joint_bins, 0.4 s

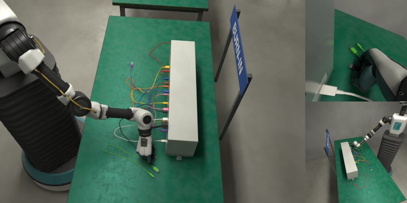R joints 14 34 43 -6 -74 138, 287 -672 -5, 17 -24 -96, -80 -60 0, 4, tips 18 33 105, 18 60 107, 7 44 68, -10 40 60, -21 40 54. Torso joints 439. Base. Camera -131 -1110 1344, 39 42 -82, 77 -64 3

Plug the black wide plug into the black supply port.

123 130 140 132 121 128 0 129 134 124 129 122 124 128 128 126 128 129 127 128 129 127 128 128 128 128
